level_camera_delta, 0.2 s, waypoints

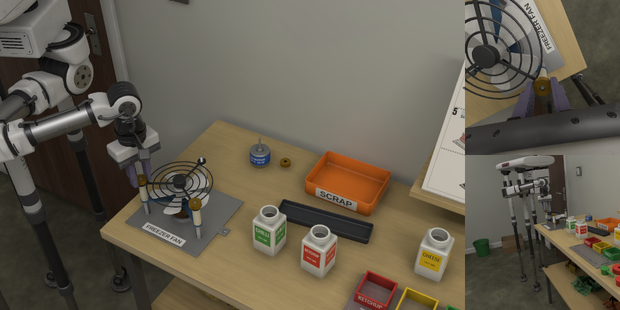R -260 876 968, 0 100 0, -76 0 -65, 27. Base. Camera 998, -3 64 76, 100 5 0

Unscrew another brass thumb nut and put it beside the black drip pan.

R500500501500477500515 B500500500
